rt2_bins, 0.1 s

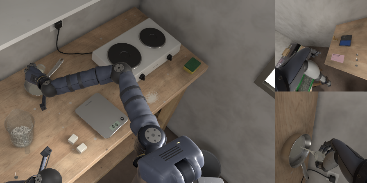R 538 -674 106, -16 -80 -57, 98 -19 0, 37, tips 16 21 124, 21 73 126, 4 73 126, -12 66 122, -27 69 110. L 509 -10 318, 0 0 -100, -100 0 0, 96, tips 15 12 123, 21 -106 124, 4 -106 125, -13 -107 122, -28 -104 102. Camera 355 361 1468, -17 -58 -80, -98 2 20

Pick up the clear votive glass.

0 128 129 129 118 130 131 195 128 128 128 128 128 128 128 128 128 128 128 128 128 128 128 128 128 128 128 128 128 0 128 128 128 128 128 128 128 128 128 128 128 128 128 128 128
